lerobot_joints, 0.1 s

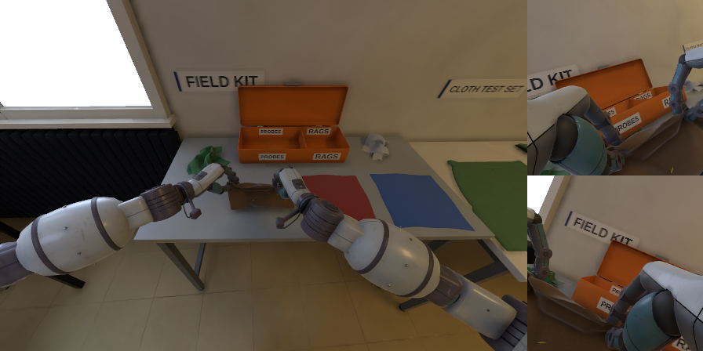R joints 47 44 -52 127 -11 -54 70, 660 -53 924, 53 27 -81, 82 10 57, 0, tips 22 51 152, 30 69 154, 6 66 153. L joints 58 61 -60 121 10 -22 69, 666 116 926, 36 -48 -80, -78 31 -54, 0, tips 22 -53 152, 31 -71 155, 6 -67 153. Torso joints 481. Base. Head 0 45. Camera 196 0 1447, 71 0 -71, 0 -100 0
{"right_j1.pos": 47.1, "right_j2.pos": 43.6, "right_j3.pos": -51.5, "right_j4.pos": 127.4, "right_j5.pos": -10.6, "right_j6.pos": -54.5, "right_j7.pos": 70.1, "right_grip.pos": 0, "right_thumb_x.pos": 22.1, "right_thumb_y.pos": 51.1, "right_thumb_z.pos": 151.6, "right_index_x.pos": 30.5, "right_index_y.pos": 69.3, "right_index_z.pos": 153.9, "right_middle_x.pos": 6.5, "right_middle_y.pos": 66.2, "right_middle_z.pos": 153.1, "left_j1.pos": 58.1, "left_j2.pos": 60.8, "left_j3.pos": -59.7, "left_j4.pos": 121.0, "left_j5.pos": 10.2, "left_j6.pos": -22.5, "left_j7.pos": 68.7, "left_grip.pos": 0, "left_thumb_x.pos": 22.0, "left_thumb_y.pos": -53.3, "left_thumb_z.pos": 151.9, "left_index_x.pos": 30.6, "left_index_y.pos": -71.1, "left_index_z.pos": 154.8, "left_middle_x.pos": 5.6, "left_middle_y.pos": -66.8, "left_middle_z.pos": 152.9, "t1.pos": 481.4, "forward.pos": 0.0, "left.pos": 0.0, "turn_left.pos": 0.0, "pan.pos": 0.1, "tilt.pos": 45.1}

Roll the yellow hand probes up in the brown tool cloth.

{"right_j1.pos": 47.2, "right_j2.pos": 43.4, "right_j3.pos": -51.5, "right_j4.pos": 126.9, "right_j5.pos": -10.6, "right_j6.pos": -54.1, "right_j7.pos": 70.1, "right_grip.pos": 0, "right_thumb_x.pos": 22.9, "right_thumb_y.pos": 59.8, "right_thumb_z.pos": 148.7, "right_index_x.pos": 29.9, "right_index_y.pos": 61.4, "right_index_z.pos": 151.0, "right_middle_x.pos": 6.6, "right_middle_y.pos": 64.1, "right_middle_z.pos": 152.2, "left_j1.pos": 58.2, "left_j2.pos": 60.5, "left_j3.pos": -59.8, "left_j4.pos": 120.6, "left_j5.pos": 10.2, "left_j6.pos": -22.3, "left_j7.pos": 68.5, "left_grip.pos": 0, "left_thumb_x.pos": 22.6, "left_thumb_y.pos": -61.8, "left_thumb_z.pos": 148.5, "left_index_x.pos": 29.9, "left_index_y.pos": -60.5, "left_index_z.pos": 150.9, "left_middle_x.pos": 5.8, "left_middle_y.pos": -65.6, "left_middle_z.pos": 153.0, "t1.pos": 481.4, "forward.pos": -0.1, "left.pos": 0.0, "turn_left.pos": 0.0, "pan.pos": 0.1, "tilt.pos": 45.0}
